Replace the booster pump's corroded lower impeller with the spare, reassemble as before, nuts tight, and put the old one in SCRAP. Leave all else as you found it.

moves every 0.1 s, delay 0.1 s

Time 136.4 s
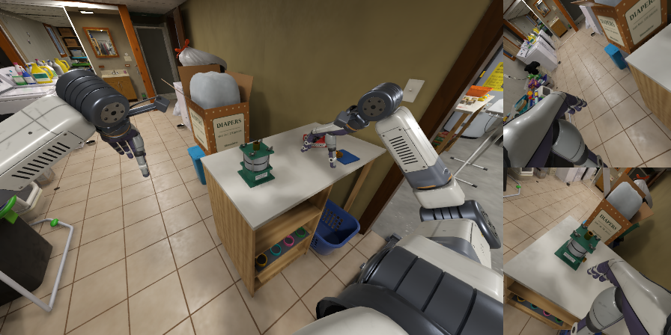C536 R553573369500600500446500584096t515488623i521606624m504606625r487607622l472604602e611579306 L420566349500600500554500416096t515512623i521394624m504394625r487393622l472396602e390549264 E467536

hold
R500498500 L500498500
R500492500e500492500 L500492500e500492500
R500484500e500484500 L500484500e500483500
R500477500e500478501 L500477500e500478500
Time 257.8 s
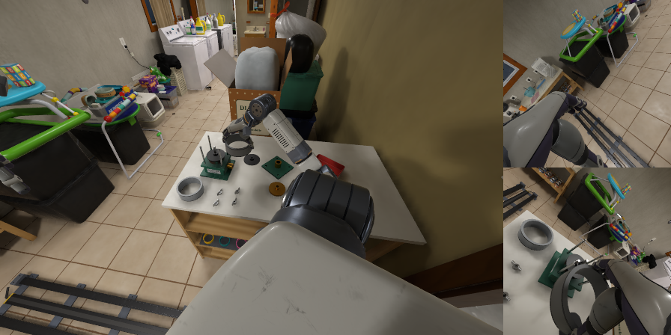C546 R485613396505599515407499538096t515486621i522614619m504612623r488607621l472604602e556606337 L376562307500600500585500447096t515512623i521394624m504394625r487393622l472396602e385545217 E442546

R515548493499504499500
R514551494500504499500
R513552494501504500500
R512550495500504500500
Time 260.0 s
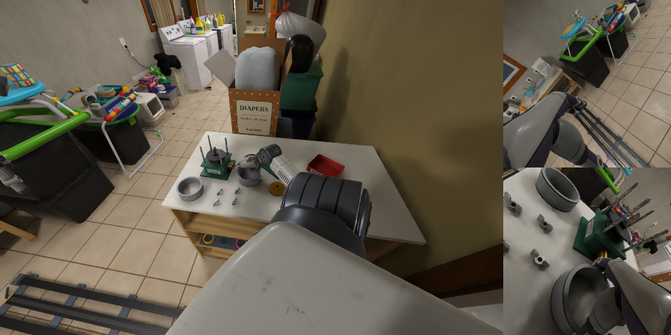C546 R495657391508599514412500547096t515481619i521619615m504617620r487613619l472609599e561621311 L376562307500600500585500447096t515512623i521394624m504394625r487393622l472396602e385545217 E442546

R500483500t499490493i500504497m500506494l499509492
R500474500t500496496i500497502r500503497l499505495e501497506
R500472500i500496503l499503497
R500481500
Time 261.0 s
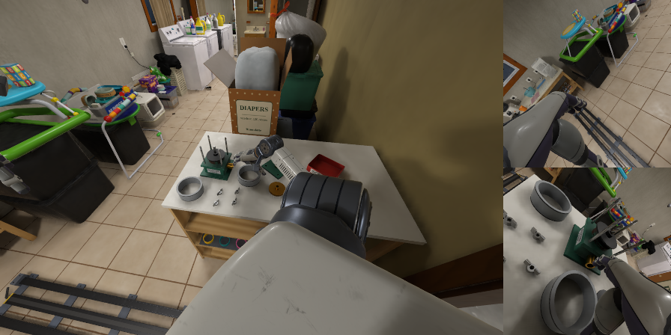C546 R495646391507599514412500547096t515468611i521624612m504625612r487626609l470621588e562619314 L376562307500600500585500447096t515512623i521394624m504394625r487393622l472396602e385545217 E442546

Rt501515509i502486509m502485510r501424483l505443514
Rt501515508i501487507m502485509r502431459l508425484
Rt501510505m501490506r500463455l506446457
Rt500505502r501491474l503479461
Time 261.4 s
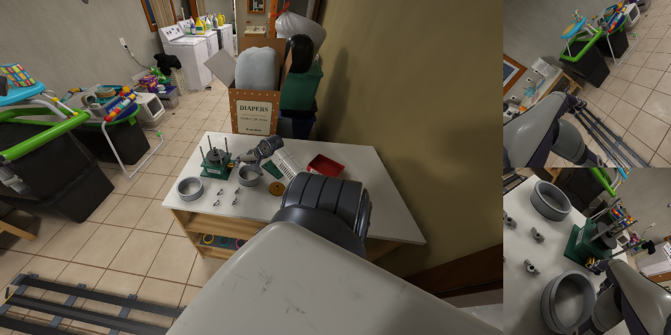C546 R495646391507599514412500547096t516483621i523610622m506611623r489549594l476560600e562619314 L376562307500600500585500447096t515512623i521394624m504394625r487393622l472396602e385545217 E442546

Rt498502501r501499493
Rt498500500r501500498
Rr500500498l501500498
Rr500500498
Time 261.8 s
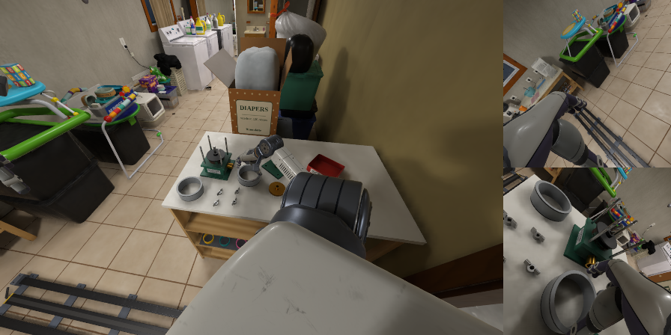C546 R495646391507599514412500547096t515488623i523606624m506607625r490540568l478539561e562619314 L376562307500600500585500447096t515512623i521394624m504394625r487393622l472396602e385545217 E442546

R497490501500499500500t500512502i501483502m500488500r500500498
R493472503
R489458506499498501500t500513501i500487501m500489500
R485452507498497501500t500509500i500490500m500488500
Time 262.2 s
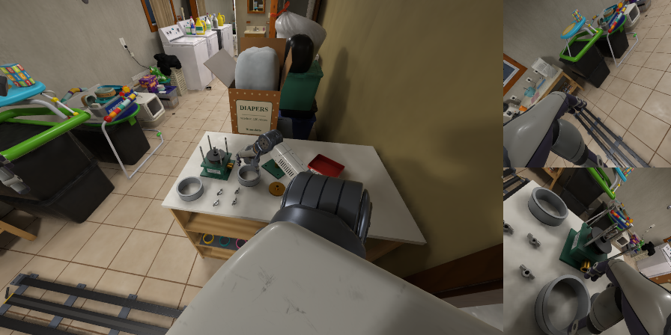C546 R493638392507599514411500546079t515499625i524591626m506596625r490540566l479539560e561618317 L376562307500600500585500447096t515512623i521394624m504394625r487393622l472396602e384545217 E442546

R483450507498497500500t500508500i500490500m500488500
R483450507498497500500t500509499i500491499m500488499
R484456507498497501500t500509500m500495500
R485464507498497501500t500503500i500499500
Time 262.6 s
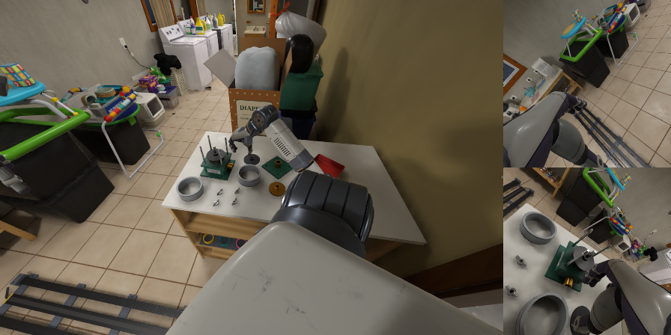C546 R486617395506599512409500542055t515510625i524579625m506581625r490540566l479539560e558610331 L376562307500600500585500447096t515512623i521394624m504394625r487393622l472396602e385545217 E442546

R484476508498497501500t500504500i500496500m500495500r500500499l500500499
R480488509498497501500i500499500m500497500r500499500l500500499
R473498512497496501500t500509499i499496500m500495499r500500499e480491517
R464500517497494501500t500501500i500502500m500501500r500500501l500500501e471489521
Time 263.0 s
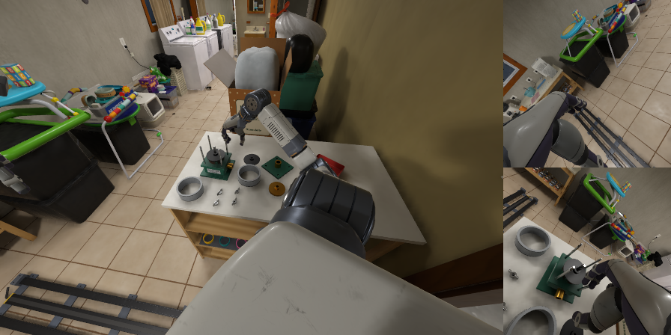C546 R478609399504600508407501537047t515515625i524576625m506578625r490540566l479539559e553603342 L376562307500600500585500447096t515512623i521394624m504394625r487393622l472396602e384545217 E442546

R456500520496492502500e463486523
R454500520496492502500e458486521
R459500518496493502500
R467501514497494502500r500500499
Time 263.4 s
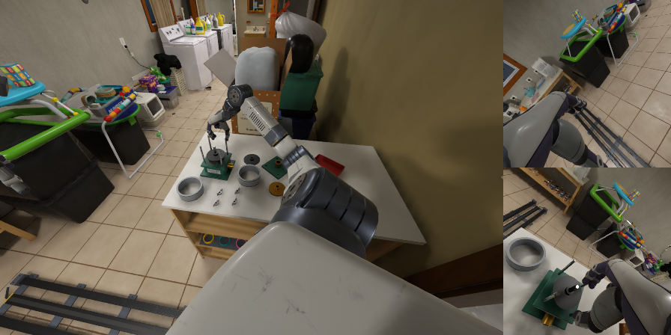C546 R460609407502600502404501527047t515516625i524578625m506578625r490540567l479539560e539597351 L376562307500600500585500447096t515512623i521394624m504394625r487393622l472396602e385545217 E442546

R479502509
R491501503500499501500
hold
hold
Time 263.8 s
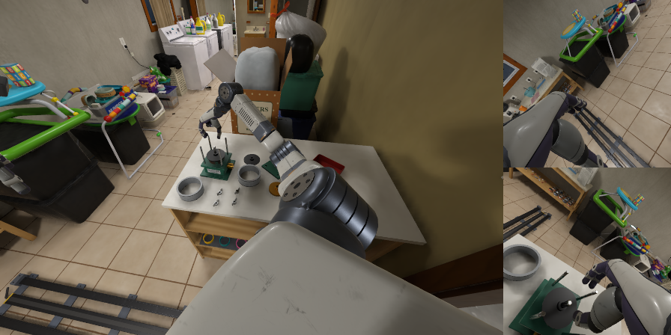C546 R453610410500600500403500523047t515516625i524578625m506578625r490540566l479539560e528594354 L376562307500600500585500447096t515512623i521394624m504394625r487393622l472396602e385545217 E442546

hold
R500514501t500505500i500495500m500495500
R500529501
R500538500t500505500i500495500m500495500
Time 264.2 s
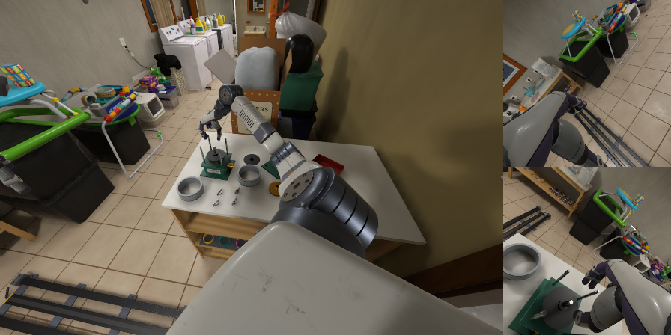C546 R453613410500600500403500523042t515518625i524576625m506576625r490540566l479539560e528595353 L376562307500600500585500447096t515512623i521394624m504394625r487393622l472396602e385545218 E442546

R500539501t500505500i500495500m500495500
R500537500t500505500i500495500m500495500
R500530500t500505500i500495500m500495500
R500523500t500505500i500495500m500495500
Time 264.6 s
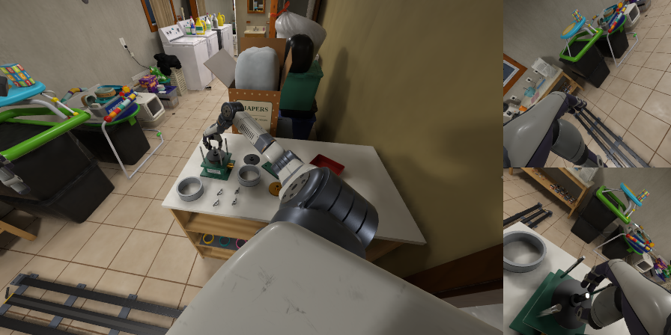C546 R453629410500600500403500523030t515524625i524569625m506569625r490540566l479539560e530601349 L376562307500600500585500447096t515512623i521394624m504394625r487393622l472396602e384545217 E442546

R500516500t500505500i500495500m500495500
R500508500t500505500i500495500m500495500
Rt500505500i500495500m500495500
Rt500500499i500495500m500495500
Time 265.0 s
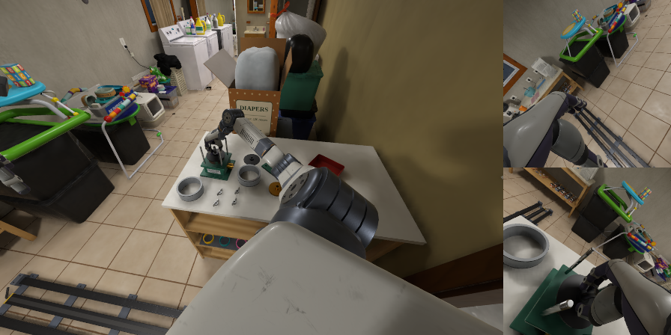C546 R453635410500600500403500523019t515529625i524563625m506563625r490540566l479539560e530603348 L376562307500600500585500447096t515512623i521394624m504394625r487393622l472396602e384545217 E442546

Rt500503499i500499500m500499500
Rt501511497i499496498m500497498r500500499l500500499
Rt502520494i498493497m500494496r500500497l501500497
Rt502524492i498490496m500491495
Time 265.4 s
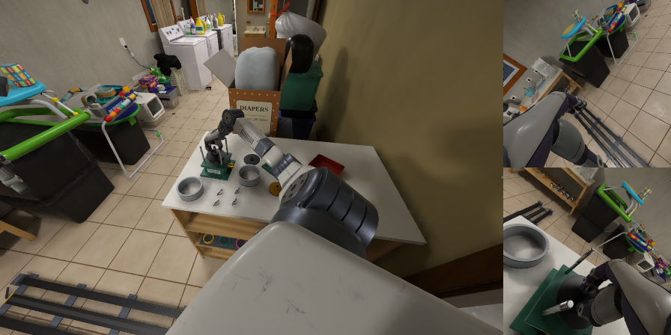C546 R453635410500600500403500523017t515530624i524562625m506561625r490540565l479539559e530603348 L376562307500600500585500447096t515512623i521394624m504394625r487393622l472396602e385545217 E442546

Rm500491496r500500497l501501497
Rt502518494i499491497m500493497r500500497
Rt501515496i499492498m500495498r500500497l500500498
R500499500r500500497l500500498
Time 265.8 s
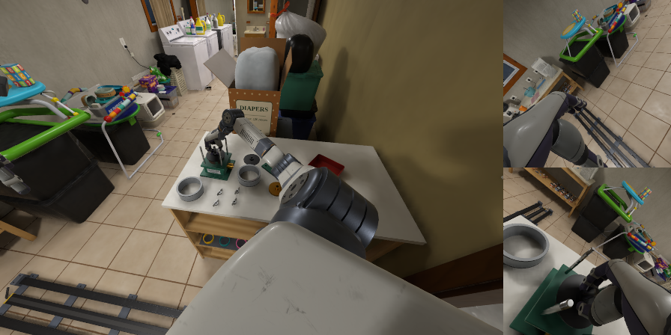C546 R453635410500600500403500523015t515531624i524562625m506561624r490540561l479540556e530603348 L376562307500600500585500447096t515512623i521394624m504394625r487393622l472396602e384545217 E442546

R500493500l500500498
R500486500r500501497l500501498
R500482500
R500481500
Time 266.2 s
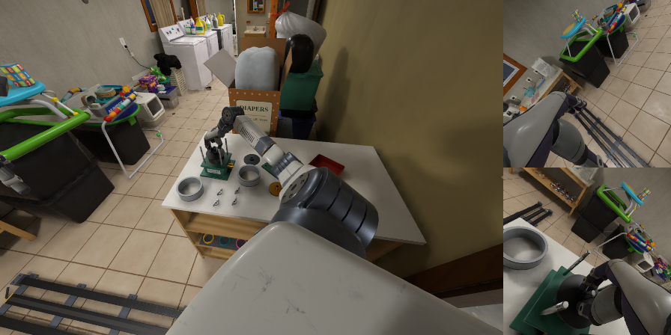C546 R453631410500600500403500523016t515531625i524562625m506561625r490540558l479540553e530602348 L376562307500600500585500447096t515512623i521394624m504394625r487393622l472396602e385545217 E442546

R499482500t502515495r499501499l500501498
R499483500
R500481500
R500479500t502518494i498491497m499493497r500502499
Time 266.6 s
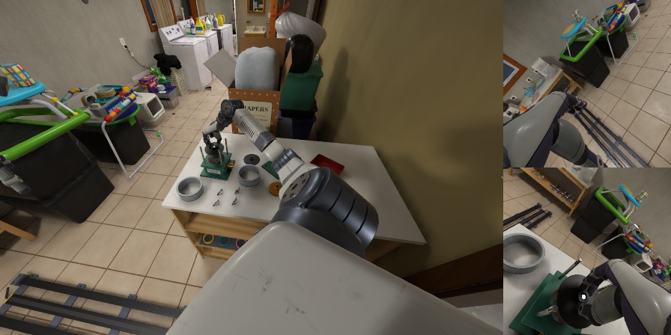C546 R453623410500600500403500523016t515531624i524562625m507561625r490541557l478542551e529600350 L376562307500600500585500447096t515512623i521394624m504394625r487393622l472396602e384545217 E442546

R500474500t502515495i499492497m499494498
R500471499
R502473498t501515496i499491497
R506481494
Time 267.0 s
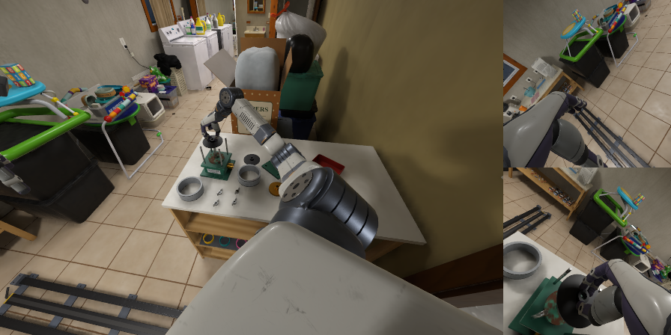C546 R453612410500600500403500523015t516532624i524563625m506561625r490543556l478542551e529596353 L376562307500600500585500447096t515512623i521394624m504394625r487393622l472396602e385545217 E442546

R515489485499502500500
R525496476499504500500
R533500468500505500500t501516495e538515483
R537502464500505500500t501518494i498490497m500493497e539519477
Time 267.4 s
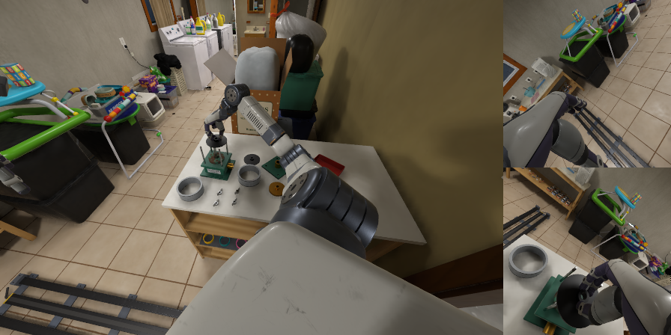C546 R461608402500600500404500527015t516532625i524563625m506561625r490543556l478542551e537596351 L376562307500600500585500447096t515512623i521394624m504394625r487393622l472396602e385545217 E442546

R537508462500505500500t502520493i498488496m500492496e537522471
R536516464499505500500t502521492m500491496
R533525467499505500500
R531532470499504499500t502520493
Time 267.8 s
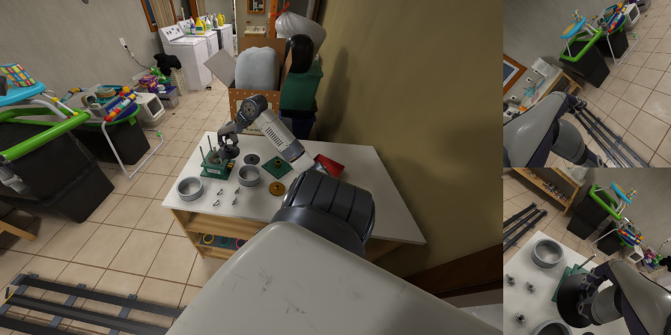C546 R476612387499600501406499534015t516532624i524563625m506561625r490543556l478542551e552605340 L376562307500600500585500447096t515512623i521394624m504394625r487393622l472396602e385545217 E442546

R529537471499504499500
R528537473500504500500
R527538473500504500500t501514496i498491497m500495498
R528538472499504499500
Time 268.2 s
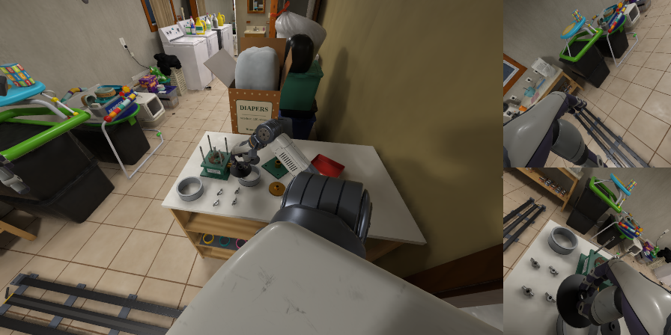C546 R488628375499600501408499540015t516532624i524563625m506561625r490543556l478542551e562616320 L376562307500600500585500447096t515512623i521394624m504394625r487393622l472396602e385545217 E442546

R528537473499504499500
R527537474500504500500
R524537475500503500500e510506447
R521536478500503500500
